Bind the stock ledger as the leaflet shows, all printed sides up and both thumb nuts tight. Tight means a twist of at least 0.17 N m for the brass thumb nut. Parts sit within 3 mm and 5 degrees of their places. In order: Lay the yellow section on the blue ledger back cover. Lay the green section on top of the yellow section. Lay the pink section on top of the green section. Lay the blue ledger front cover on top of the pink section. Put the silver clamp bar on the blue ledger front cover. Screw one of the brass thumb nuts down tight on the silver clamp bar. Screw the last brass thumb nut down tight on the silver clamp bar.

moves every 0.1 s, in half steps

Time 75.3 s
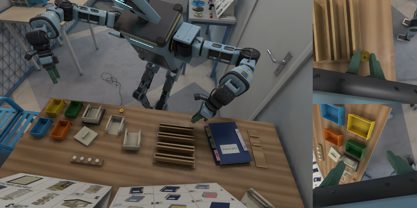C552 R372660417516591462462541583100e370609515 L558681368456590501535516592022e626631429

L604490481518434498500
L605488479518434490500
L607488478518436483500e509488526
L610488475516440480500e505494513
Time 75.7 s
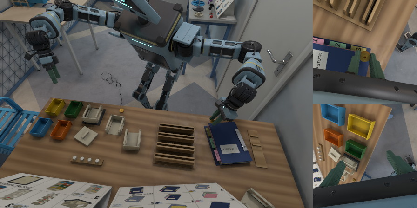C552 R372660417516591462462541583100e370609515 L581678363465594493487503599022e629626439

L609490473515444476500e500494500
L610492470516444473500
L608496471517446471500
L597506475517446469500
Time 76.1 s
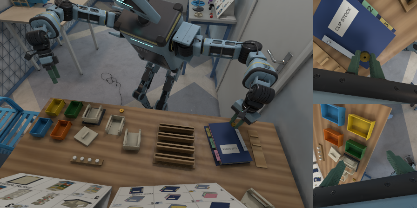C552 R372660417516591462462541583100e370608515 L605677357487599495447497585022e628625436

L578512482517448469500
L545510489510468480500
L513504495503490490500
hold
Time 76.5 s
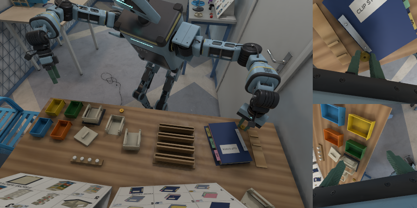C552 R372660417516591462462541583100e370608515 L614679355500600500431500572022e626625432

hold
L495520498
L495538498
L496534499
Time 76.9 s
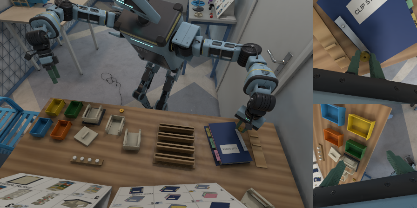C552 R372660417516591462462541583100e370608515 L613684355500600500431500573022e626626431

L498520501
L500512500
L500510500
L500512500
